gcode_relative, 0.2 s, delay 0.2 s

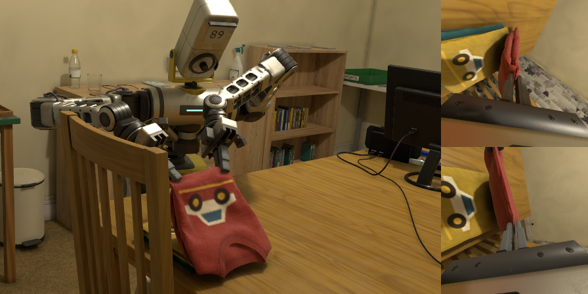R 618 -247 931, 70 49 -52, 50 19 84, 5. L 569 -106 929, 81 -19 -55, 58 22 78, 6. Base. Camera 1672 -626 1302, -88 40 -25, 40 91 8

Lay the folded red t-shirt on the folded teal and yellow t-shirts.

T1 G91 G1 X-12.9 Y-5.2 Z-13.6 A-0.4 B1.3 C0.4 S0.0
T2 G91 G1 X-12.2 Y-4.3 Z-13.6 A-0.2 B1.2 C0.0 S6.1
